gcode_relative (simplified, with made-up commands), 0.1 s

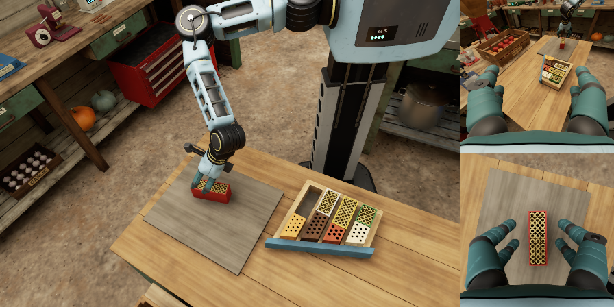R 326 -538 115, -12 -46 -88, -97 26 0, 63, tips 19 -40 131, 19 39 131, -19 39 131, -19 -39 131. L 515 132 341, 8 -93 -36, -99 -4 -12, 112, tips 19 66 131, 19 -66 131, -19 -66 131, -19 66 131. Base. Camera 830 -352 824, -64 -11 -76, -3 99 -13

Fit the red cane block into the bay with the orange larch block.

T1 G91 G1 X0.4 Y-0.7 Z-1.0 A0.0 B0.0 C0.0 S62.4
T2 G91 G1 X0.4 Y0.0 Z-0.2
